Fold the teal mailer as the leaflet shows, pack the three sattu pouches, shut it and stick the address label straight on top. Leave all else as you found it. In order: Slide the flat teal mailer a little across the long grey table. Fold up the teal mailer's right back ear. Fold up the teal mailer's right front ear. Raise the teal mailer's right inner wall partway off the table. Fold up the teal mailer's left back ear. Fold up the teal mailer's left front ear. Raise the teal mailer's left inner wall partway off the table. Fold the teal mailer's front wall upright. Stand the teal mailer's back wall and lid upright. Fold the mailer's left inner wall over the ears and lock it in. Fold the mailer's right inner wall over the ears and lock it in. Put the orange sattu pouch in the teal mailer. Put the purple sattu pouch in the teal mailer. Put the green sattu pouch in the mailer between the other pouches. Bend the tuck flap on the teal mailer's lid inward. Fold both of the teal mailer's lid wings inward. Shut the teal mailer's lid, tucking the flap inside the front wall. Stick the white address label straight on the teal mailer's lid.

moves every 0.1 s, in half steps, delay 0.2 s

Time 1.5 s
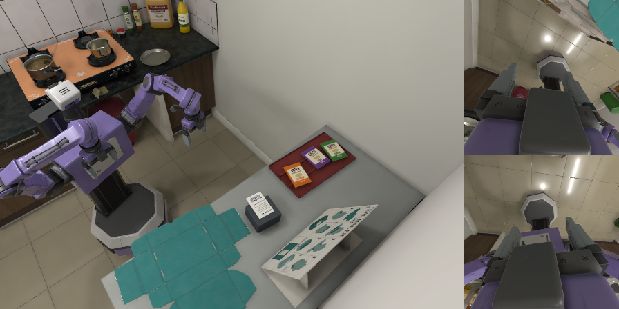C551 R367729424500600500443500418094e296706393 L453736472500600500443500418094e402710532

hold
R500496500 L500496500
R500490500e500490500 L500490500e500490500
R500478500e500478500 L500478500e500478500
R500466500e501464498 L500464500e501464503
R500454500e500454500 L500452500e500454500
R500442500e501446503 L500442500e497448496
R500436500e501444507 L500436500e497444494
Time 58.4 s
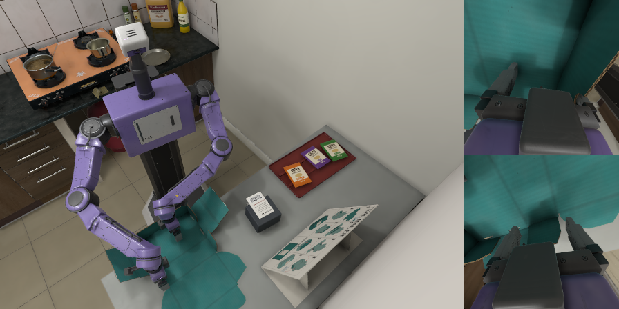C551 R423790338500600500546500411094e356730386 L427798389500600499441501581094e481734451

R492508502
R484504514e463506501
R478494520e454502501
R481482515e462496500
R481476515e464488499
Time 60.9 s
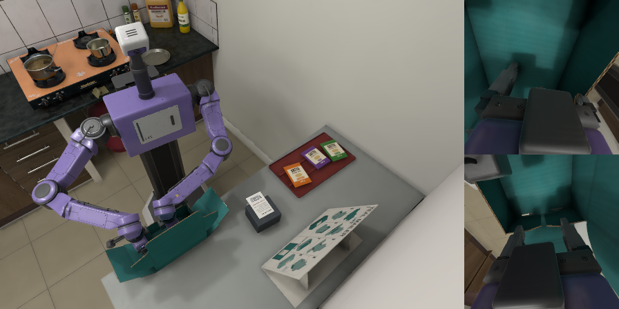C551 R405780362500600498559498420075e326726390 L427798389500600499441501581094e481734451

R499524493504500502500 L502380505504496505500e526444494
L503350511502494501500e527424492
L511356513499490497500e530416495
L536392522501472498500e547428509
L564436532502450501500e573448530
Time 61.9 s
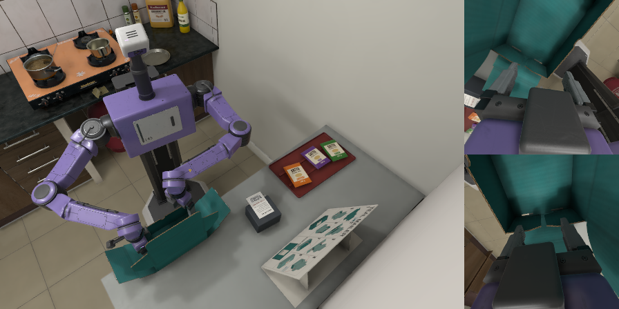C551 R405780362501600499559499419075e326726390 L443765399500600499413501549094e501714457

L610494552502424501500e576476583
L615502557503424499500e573478593
L622508560503424499500e568482602
L629516564503424499500e564490614
L632522566502424501500e558500621
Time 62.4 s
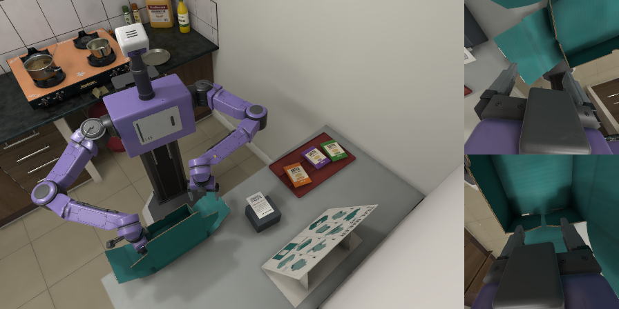C551 R405780362501600499559499420075e326726390 L466763411500600499400500494094e518709473

L624534561502428501500e545508612
L606552552502438501500e532518597
L565590530503460499500e516534551
L522610505e502544510
L474572472e490530463
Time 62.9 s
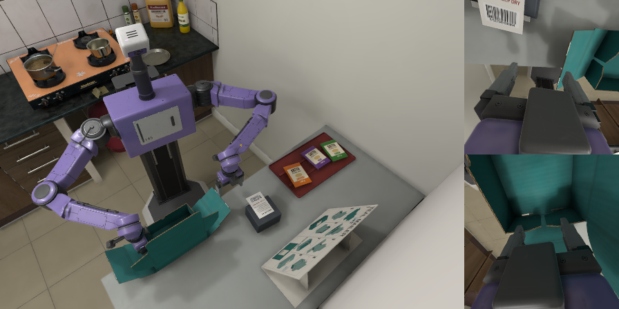C551 R405780362501600499559499420075e326726390 L492770425499600498416499445094e530709497

L443504449e482500436
L430448440e475474428
L426438440e471466423
L430442440e467466426
L428450439e460468422
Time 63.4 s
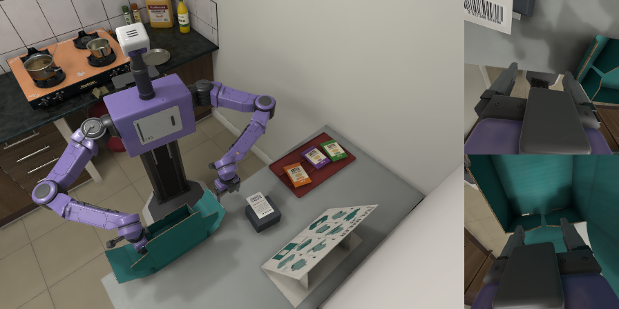C551 R405780362500600499559499420075e326726390 L485775419499600499419499441094e529712492

L426462438e454472421
L422474434e449482421
L419492432e441490419
L419510432e438502421
L426532438e441514432
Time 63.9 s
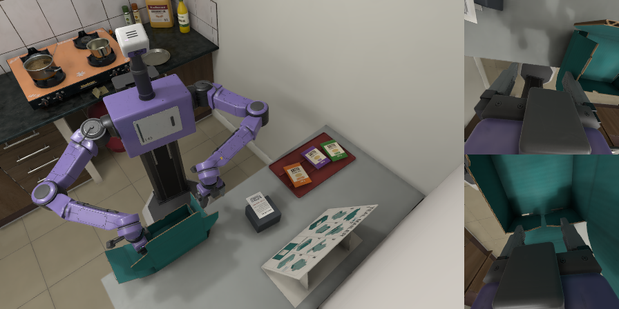C551 R405780362501600499559499420075e326726390 L467765406500600499419500441094e518705472

L438548446e450528446
Re506516501 L450564458
L463572467
L481578481
L496578491499500502490
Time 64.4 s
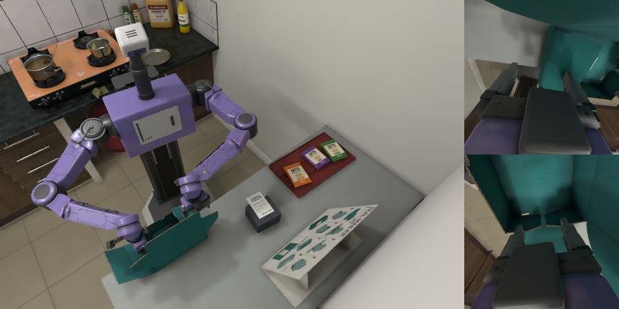C551 R404780361501600499559499420075e326726390 L455773397500600500419500441094e508709462

L504574497
L503568495503500499468e494540499
L498562492506500494500
L497554489510500490478
L496540491
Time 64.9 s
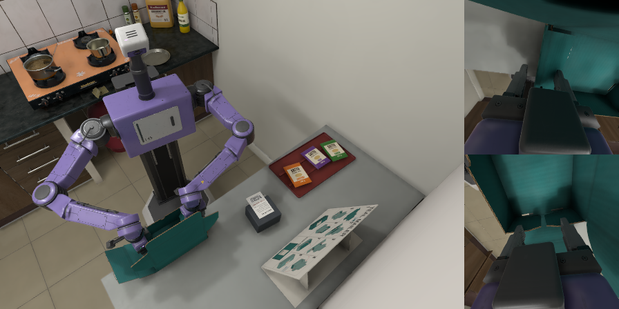C551 R405780362501600499559499420075e326727390 L453789396501600500419501441056e504719459

L501526494506500494466
L507512499
R502504492500500500500 L503506495505500496500
hold
hold
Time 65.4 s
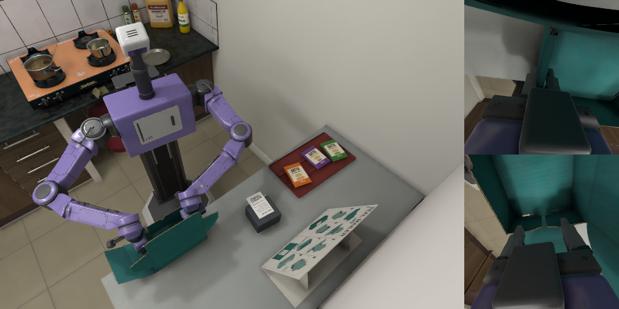C551 R405780362500600499559499420075e326726390 L453792395499600499419499442019e503720459

hold
hold
hold
R498504495 L502512501511500488510
R496504491 L503516499513502489508
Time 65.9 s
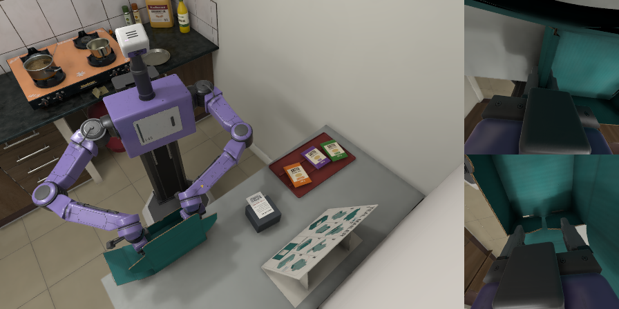C551 R405780361500600499559499420076e326726390 L452792394499600499419499442016e503720459

R493504487 L502526496
R492506485 L503528495506500492493
R495508488 L504528497
R500512491 L506528501504500493493
L508528502
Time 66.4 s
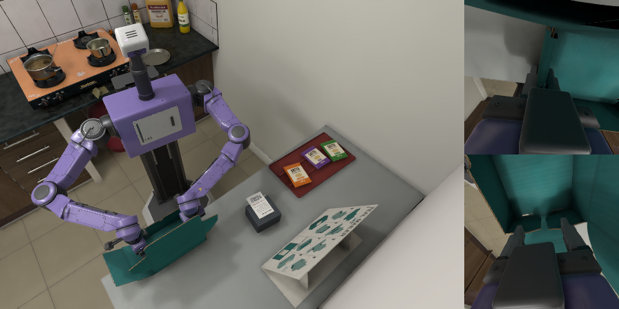C551 R404780360500600499559499419075e325726390 L452794394502600502418502442020e500720457

L508526502506500492493
L510522503
L508518502
L508518502506500492494
hold
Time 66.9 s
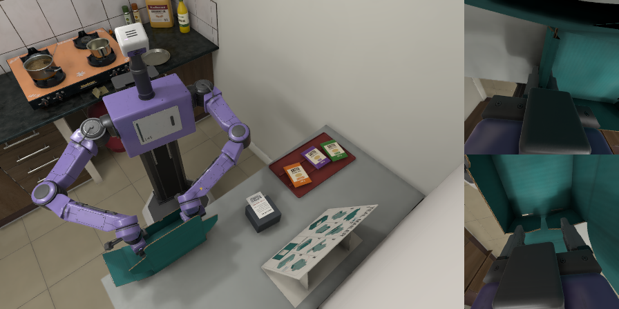C551 R404780360500600499559499420075e325726390 L453794394501600502418502442015e501720457

Le489510494
R501512494
hold
hold
L505512503506500492492
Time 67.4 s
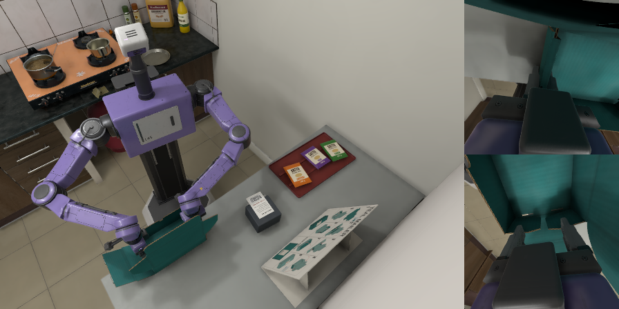C551 R403780360500600499559499419076e325726391 L453794394501600502418502442014e501721458

L505504503
L505502503
L504498502506500492495
hold
L504502502506500494495
hold
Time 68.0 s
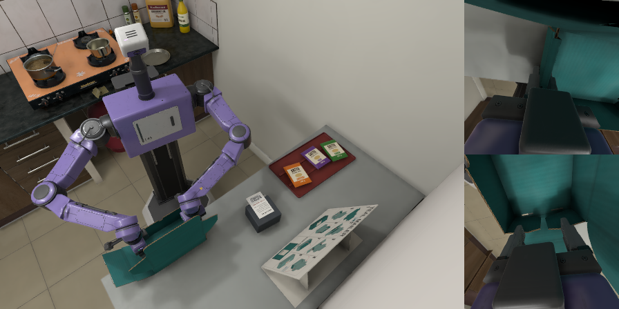C551 R403780360500600499559499419075e325726391 L453793394502600502418502442013e501720458

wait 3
L505520503508500489508
L505532503510500485500
L504540502
L503544499507500490508
L503546499
